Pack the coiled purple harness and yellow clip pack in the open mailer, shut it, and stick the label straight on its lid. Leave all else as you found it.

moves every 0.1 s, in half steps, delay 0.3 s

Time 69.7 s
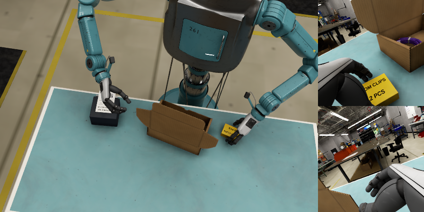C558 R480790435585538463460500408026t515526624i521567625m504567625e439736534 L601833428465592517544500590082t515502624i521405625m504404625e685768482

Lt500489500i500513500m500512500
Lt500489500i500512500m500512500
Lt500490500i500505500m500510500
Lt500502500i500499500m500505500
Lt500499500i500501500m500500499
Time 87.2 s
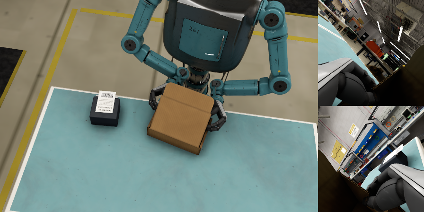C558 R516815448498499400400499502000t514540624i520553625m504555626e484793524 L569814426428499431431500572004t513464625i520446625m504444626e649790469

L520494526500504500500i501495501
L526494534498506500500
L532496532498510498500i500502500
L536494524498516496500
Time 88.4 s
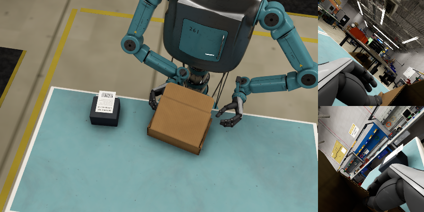C558 R516815448498499400400499502000t514540624i519553625m504555625e484793524 L584809431409508459459505591021t515471625i521436625m504435625e673772466

L496476476502536488500
Rt507524490m500493496 L494476478502536490500
L492476476502536490500
L492474476502536490500
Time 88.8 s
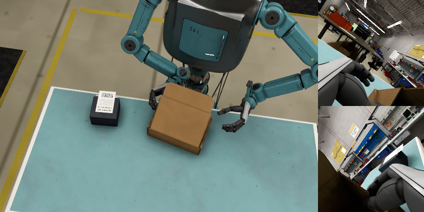C558 R516815448498499400400499502000t514540624i519553625m504555625e484793524 L584804427402516485485505599055t515488625i521418625m504418625e681758463

L494474478502536490500
L494476478502534488500
L492474478500532486500
L488470482498530486500
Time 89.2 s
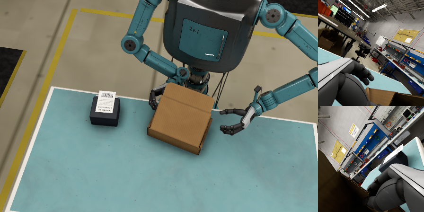C558 R516815448498499400400499502000t514540624i519553625m504555625e484793524 L583799424403523511512504599058t515490625i521416625m504416625e684749462

L484458490496522482500
L480448498490514478500
L474436506484506474500
L470430512480500472500
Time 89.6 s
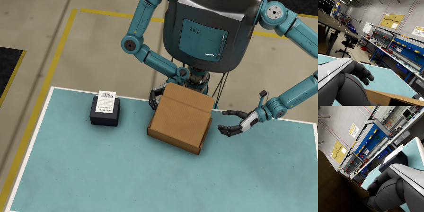C558 R516815448498499400400499502000t514540624i519553625m504555625e484793524 L581793421411533532535502594058t515490625i521416625m504416625e684742459

L462436518480498472500
L454448524480498472500
L442466534480498474500
L430480540482498476500
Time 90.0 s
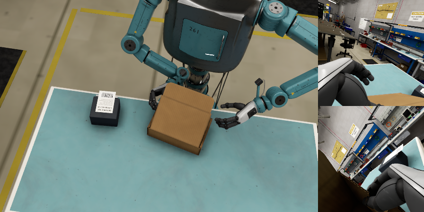C558 R516815448498499400400499502000t514540624i519553625m504555625e484793524 L576780423420553530538506592058t515490625i521416625m504416625e685733458

L424490541482498476500
L422496541482498478500
L428498539484496480500
L438498534486496482500
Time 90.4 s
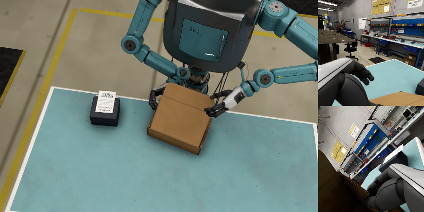C558 R516815448498499400400499502000t514540624i519553625m504555625e484793524 L563774430432570520539511592058t515490625i521416625m504416625e679731451

L456500524490498486500
L474500514494500492500e450492480
L488500504
hold
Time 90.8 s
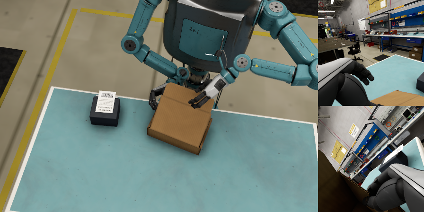C558 R516815448498499400400499502000t514540624i519553625m504555625e484793524 L549774437443581511539515591058t515490625i521416625m504416625e659733436

hold
hold
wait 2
L500504498
hold
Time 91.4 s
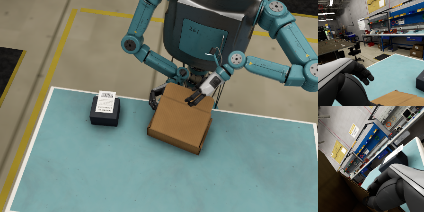C558 R516815448498499400400499502000t514540624i519553625m504555625e484793524 L547774438444583509539516591058t515490625i521416625m504416625e652732433

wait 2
R502508498 L500508498
Re504506512 L502518500
R502510498 L502528502498500500500
Rt508524490e504508514 L504534504
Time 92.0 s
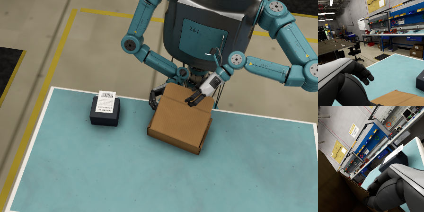C558 R516815448498499400400499502000t514540624i519553625m504555625e484793524 L547774438445583509539516591058t515490625i521416625m504416625e652732433

L506536508498500500500
L506536512
L506538514t500501500
L506540512e498526506
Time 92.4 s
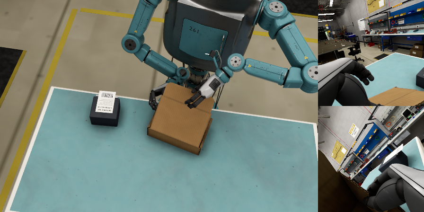C558 R516815448498498400400499502000t514540624i519553625m504555625e485794526 L547779439445583509539517591058t515490625i521416625m504416625e652736434

L504542508498500500500t499504500e498524504
L500542502t498505500e498524504
L496542496t497505499e496528506
L496540492e494524506
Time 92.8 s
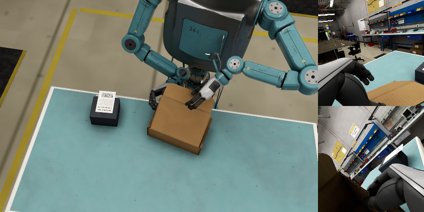C558 R516815448499498400400499501000t514540624i519553625m504555625e485794526 L549786442444583508539517590056t517487624i521416625m504416625e653741435

L494538490t496505500e496520504
L492534486e494516502
L492530482498498502500e494514502
L492526480t496501500
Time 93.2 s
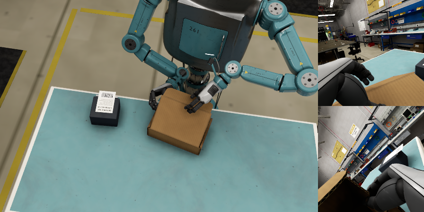C558 R516815448499498400400499501000t514540624i519553625m504555625e485794526 L548794441444583507539518590058t517489624i521416625m504416625e653746436

L490522478500500500500t496499500
L490520474504500498500t498496500i500502500m500501500
L490518476506500496500t499490500i500505500m500502500
L492514480506500496500t500490500
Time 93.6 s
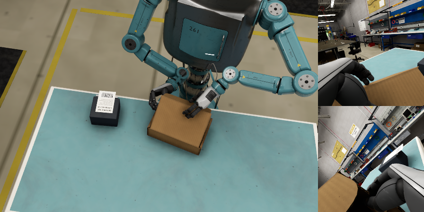C558 R516815448499498400400499501000t514540624i519553625m504555625e485794526 L547799438444582507538519590063t516494624i521416625m504416625e651748436

hold
hold
hold
Rt508521492i501488496e500504508
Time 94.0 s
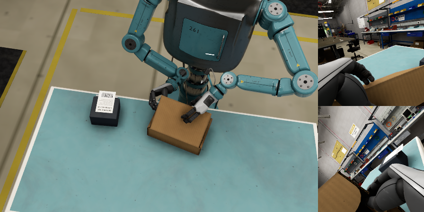C558 R516815448499498400400499501000t514540624i519553625m504555625e485794526 L545802435445583510539515591061t516494624i521420625m504415625e650747435

R502506498t503509497i501495498m500497498 Lt500494500i500499500
R502502498t500499500i499500500m500501500e500506516 Lt500496500i500498500
R502498500i498501500e500506518 Lt499497500m499501500
R502496502t500499500i498502500m500502500e500504518 Lt499498500i500498500
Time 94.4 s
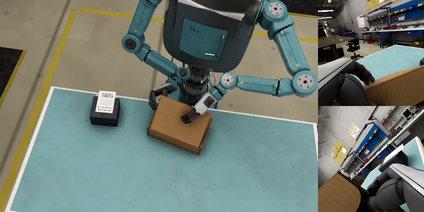C558 R516815448499498400400499502000t514540624i520553625m504555625e485794527 L545802435445583510539515591060t516493624i521421625m505415625e650748435

R502494506t500499500i499502500m500503500e500504520
R506492524t501496500i499504500m500505500e502508532 Lt499496500
R508494542t501493499i501507499m500506500e504510546 Lt500494500i500501500m500502500
R504496552500500502500i502506500m500504500e502508554 Lt500493500i500502500
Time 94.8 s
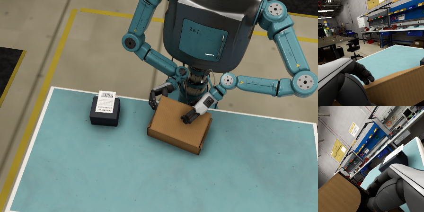C558 R516814448499500400400500501003t513538625i519555626m505556625e486796530 L545802434445583510539514591061t516494624i521419625m504415625e650748435

R496496556500498508500t501499500i502501500m500499500e492502552 Lm500503500
R474496554502496518500t501496500i501504500m500503500e472492558 L500510500496498502500t499494500i500501500
R450498548506494526500e452480558 L502516506488498504500t499495500m499502500
R438498540508494532500e440470544 L506526512478500508500t499496500i500499500
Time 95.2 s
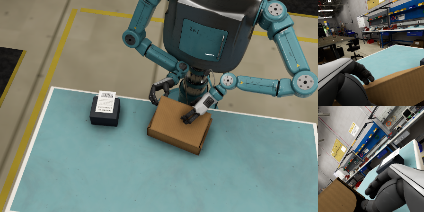C558 R517813456500501400400499500015t514532624i520561625m504562625e486797539 L545802434445583511539514591061t517494624i521420625m504415625e650748435

R440498530510494536500 L508534516472500514500t499497500i500498500
R446500522512492536500 L510538518470500514500t499498500
R450500518512492536500 L510538518474500512500t499499500m500501500
R452500518512492536500 L508528516492500504500i500501500m500501500
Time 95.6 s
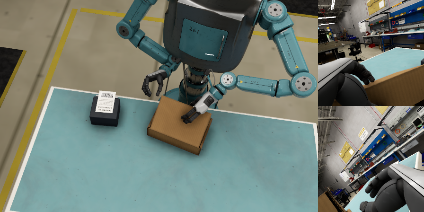C558 R509813466503505400402482496021t515529624i521565625m504565625e476793550 L546804436443582503538524589060t517493624i521420625m504415625e651752437

R454500516512492536500 L506518512512500496500t499500500i500501500m500501500e496496498
R454500516512492534500 L504512510526498488500t500501500i500499500m500502500
R454500516512492534500 L504512510534500484500i500498500m499502500
R456500518512492534500 L504514510538500482500t500503500i500497500m499502500
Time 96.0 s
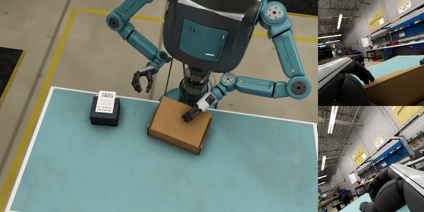C558 R498813471506514401410457488022t515528624i521565625m504565625e465785554 L547810439437577491536540584064t517494624i521419625m504412625e653762443

R456500518512492536500 L504518508536500482500t500502500i500497500m499502500
R454500516512492536500 L502520506532500486500m499504500
R454500516512492536500 L502522506526500490500m498506500e488480486
R456500518512492534500 L502518504518500492500m498507500e488486490
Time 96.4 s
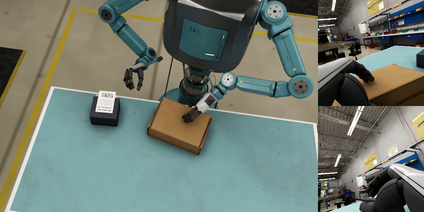C558 R488813474507524403425437479022t515528624i521565625m504565625e457777558 L548812441444582506538519590068t517495624i521417625m505407625e652757440

R456500518514492534500 L500512502m498507500
R454498516512492536500 L502508504506500496500m498507501
R454500516512492536500 L502500506m498508501
R456500516512492536500 L502486506
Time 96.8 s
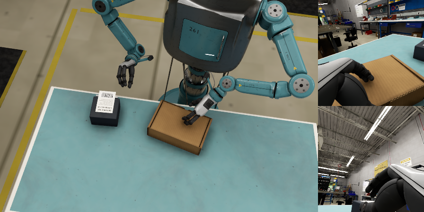C558 R478814478505534406446422469022t515528624i521565625m504565625e450767562 L549815442449584520539502592070t517496624i521416625m505407624e650753437

R456500518512492534500 L502472504m498507500
R456500518512492534500 L500466500i500497500m500501500
R458502512512494532500 L500474500t499499500i500496500m501497500
R468508498510496526500 L500486500
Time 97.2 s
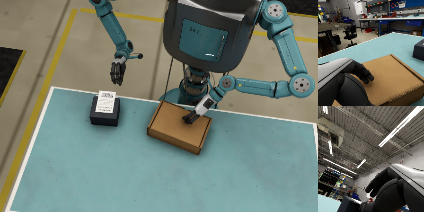C558 R468814481500543410470414459022t515528624i521565625m504565625e446758565 L549814443450584522539499592067t517496624i521416625m504413625e650752437

R478514484506496516500
R488514478502498508500 Lt499499500
R494512480e500510484 Lm500499500
hold
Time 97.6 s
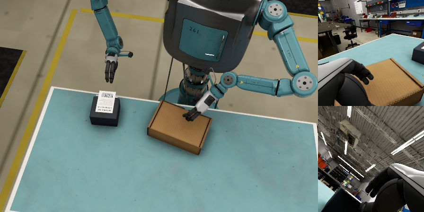C558 R460815483494549413493413451022t515528624i521565625m504565625e444752567 L549809443451584522539499592068t516496624i521412625m504413625e651749436

R500502496
hold
hold
hold
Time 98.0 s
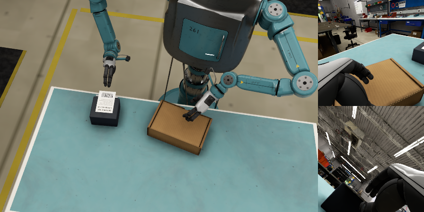C558 R458817480493550413496413451022t515528624i521565625m504565625e444754564 L549808443451584522539499592068t515495624i521412625m504412625e651749436

hold
hold
L498498502
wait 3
R500502492
R498504484
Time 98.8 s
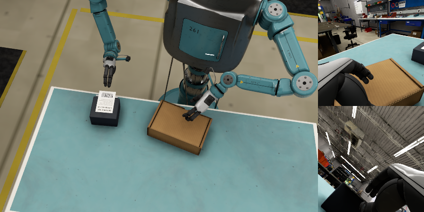C558 R458817480493550414496413450022t515528624i521565625m504565625e444754564 L549808443451584523539498592068t515495624i521412625m504412625e650749436

R498504474
R496502468
R496502468
R496500470
R498500476
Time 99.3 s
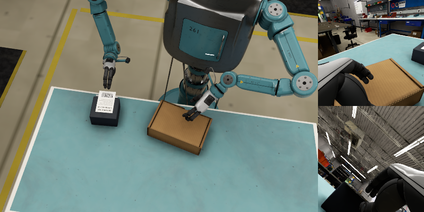C558 R458818476493550413496413450022t515528624i521565625m504565625e444755563 L549808443451584522539499592068t515495624i521412625m504412625e650749436

R498500484
R500500492
R500500498
hold
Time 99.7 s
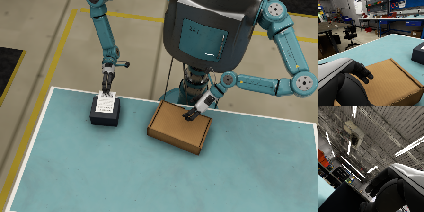C558 R457818470493550413496413451022t515528624i521565625m504565625e445757560 L549808443451584522539499592068t515495624i521412625m504412625e650749436

Rt500503500i500498500m500497500
Rt500505500i500496500m500495500
hold
Rt500504500i500496500m500495500
Rt500504500i500496500m500495500
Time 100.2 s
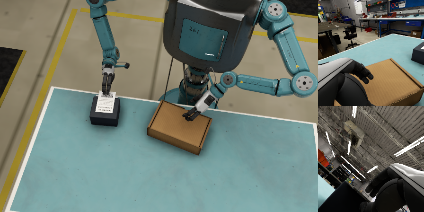C558 R457818469493550414496413450021t515529624i521565625m504565625e445758560 L549808443451584523539499592068t515495624i521412625m504412625e650749436

Ri500496500m500495500
Rt500504500i500496500m500495500
Rt500504500i500496500m500495500
Rt500504500i500495500m500495500
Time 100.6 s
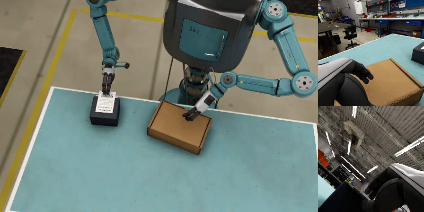C558 R457818469493550414496413450010t515534624i521560625m504558625e445757560 L549808443451584523539499592068t515495624i521412625m504412625e650749436

Rt500504500i500495500m500500499
Ri500495500m500500499
Rt500506498i500498499m500497498
Rt501510496i500495497m500494498
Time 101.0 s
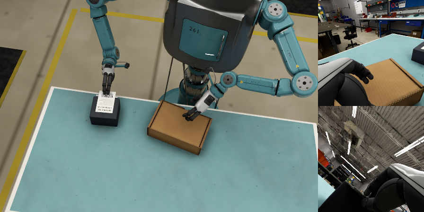C558 R457818469493550413496413451003t515537625i521555625m504554626e445757560 L549808443451584522539499592068t515495624i521412625m504412625e650749436

Rt501514495i499493496m500493498
Rt501512495
Rt501511496
Ri500493497m500494497
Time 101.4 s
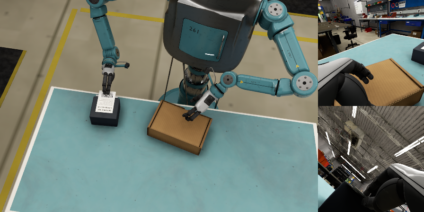C558 R457818469493549413496413451000t515539624i521554626m504554625e445757560 L549808443451584522539499592068t515495624i521412625m504412625e650749436

hold
hold
R500502500 L502500494t500493500i500506500m500506500
R500496500 L502498488500498500500t500487500i500512500m500511500
R500486500 L504494476500494498500t500487500i500513500m500512500
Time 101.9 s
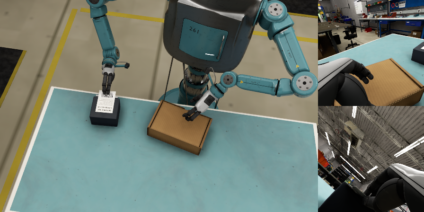C558 R457818469493549413497413451000t515540624i521553625m504554626e445757560 L549808443451584522539499592068t515495624i521412625m504412625e650749436

R500476500 L506492466498492498500t500489500i500512500m500512500e504484496
R500462498 L508490458498492498500t500490500i500512500m500512500e506476494
R502448496 L510490454498492498500t500491500i500512500m500512500
R508436496 L510490452498490498500t500491500i500511500m500512500
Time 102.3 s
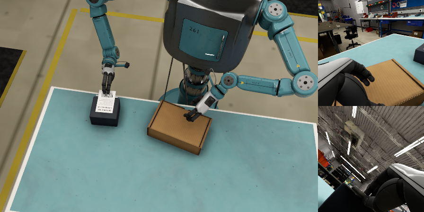C558 R457816469493550413496413451000t515541623i521553625m504553625e444756560 L549808441451584522538498593049t515485624i521422625m504421625e651748436

R520430494 L510490452498490498500t500491500i500505500m500505500
R540432492500500500500 L510488450498492498500t500495500m500502500
R560444486500504500500 L510490450498492498500t500496499i500505499m500502499
R578462477500506500500 L508490454498490498500t499500500i500502500m500502500
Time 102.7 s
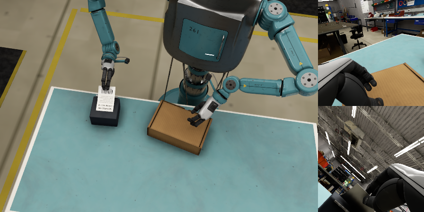C558 R458806468493550414496413450000t515542623i521553625m504552625e442749563 L552806431451585517532499595024t515474624i521436625m504435625e652744435

R592482469500508500500 L506492462498492498500t500498500m500501500
R598496463500510500500e516576450 L506494472500494498500t501490497i499505498m500503499
R602502459498512500500e526590436 L504496482t500499500i499500500m500500501
R604504455500512500500 L502498490t500495499i500504499m500503500
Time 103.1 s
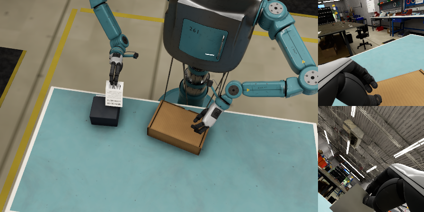C558 R470794466490550414495414450000t515542623i521553625m504552625e442747564 L554804421451586513525500597014t515469624i521441625m504439625e654741435

R604506457500512500500 Lt499504502i501497502m500500501
R604506457500512500500 Lt500499500i500501500m500501499
R602504457500512500500 Lt500503501i500497501m500499500
R602504457500510500500e589578427
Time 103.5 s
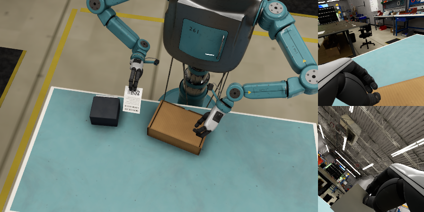C558 R491794457483550415490413451000t515542623i521553625m504552625e448765552 L555803416451587512523500597009t516465623i521442625m504440626e654740435

R604504457500510500500e597568427
R604504455500512500500t501508497i499492497m501495498e607558429 Li500499500
R602504457500512500500e612546437
R594502463500510500500e604532447
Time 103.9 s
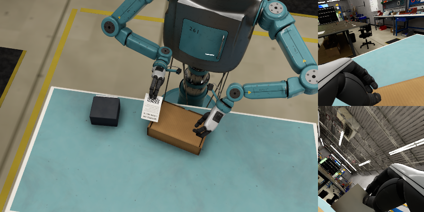C558 R513795448476550417486413452000t515542623i521553625m504552625e465784537 L555803416451587512523500597010t515466624i521441625m504440625e654740435

R580502469502508500500e590520457
R558502476
R536500484500502500500
R514500494
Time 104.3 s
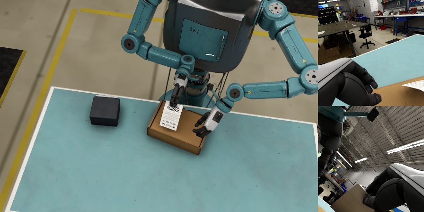C558 R534796440468550419482413454000t515541623i520552625m504552625e488795524 L555803416451587512523500597012t515467624i521440625m504440625e654740435

R504500498
hold
hold
R498506500500500502500 L496502502
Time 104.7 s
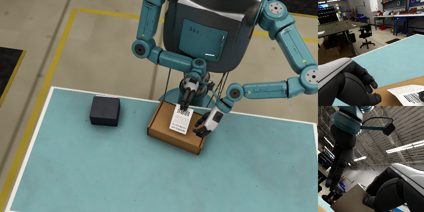C558 R543796436466550420481413454000t515541623i520552625m504552625e498796520 L555803416451587512523500597012t515467624i521440625m504440625e654740435

R498514500502498504500 L490502504e488498496
R500524502504498506500 L482504506e478498492
R502530504504498508500 L478506510
R504534508502498506500 L474510514
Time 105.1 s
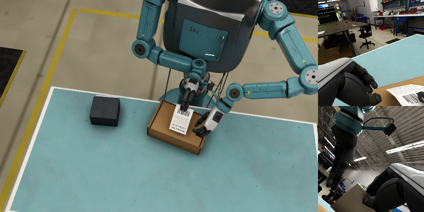C558 R543797436466550420482413454000t515541623i520552625m504552625e498796520 L554803417451586512523500597012t515467624i521440625m504440625e654740435

R506534514502498504500 L470510514
R508536516 L464514516
R508536516 L460516520
R506534514 L458520522
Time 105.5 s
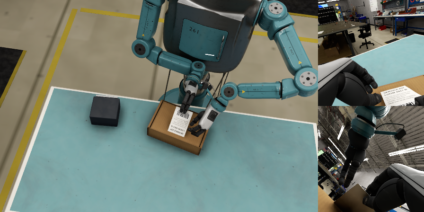C558 R543803437465550421487413452000t515541623i520552625m504552625e498797521 L549804419451587512523500597012t515467624i521440625m504440625e649741433

R504532510e506502504 L460522520e454520496
R502522506e504500500 L466524516
R500512502e502500500 L474522512
R500506502e502500500 L484522508
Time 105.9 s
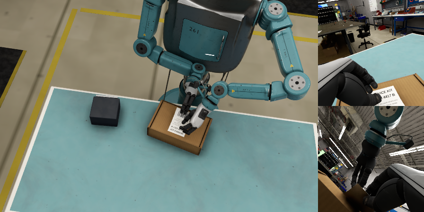C558 R544811441465550421487414451000t515541623i520552625m504552625e499798524 L541808423451587512523500597012t515467624i521440625m504440625e641746432

L492520504
R500500500 L496516502
L498510502
L500506502
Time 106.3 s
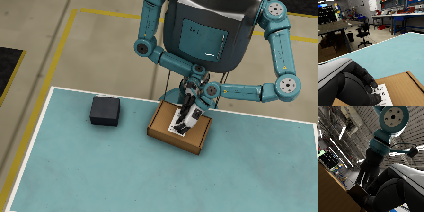C558 R545813441465550421487414451000t515541623i520552625m504552625e500798524 L536813425451587512523500597012t515467624i521440625m504440625e634749432

hold
Lm500499501
Lm500498501
hold
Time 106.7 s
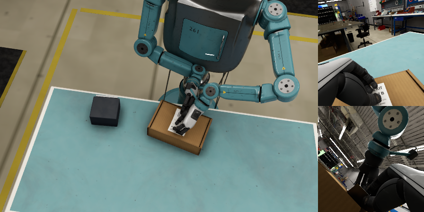C558 R545813441465550421487414451000t515541623i520552625m504552625e500798524 L535814425451587511523500597012t515467624i521440625m504441625e633751432

L500506502
L500508502
Lm499497502
L502508502
hold
